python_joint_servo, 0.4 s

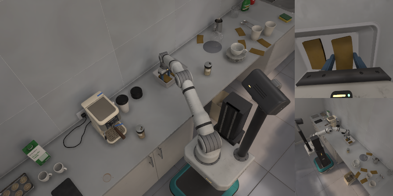R joints 113 63 53 0 65 158, -221 -665 36, 1 0 -100, 100 -1 1, 58. Torso joints 543. Base. Camera 647 333 1534, -33 -50 -80, -75 66 -11
arm.servo_j([1.972, 1.092, 0.921, 0.007, 1.134, 2.751])
arm.gripper.move(0.058)
torso.move(0.543)
base.move(0.000, 0.000, 0.000)

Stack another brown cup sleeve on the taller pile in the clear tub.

arm.servo_j([1.972, 1.091, 0.924, 0.007, 1.132, 2.751])
arm.gripper.move(0.073)
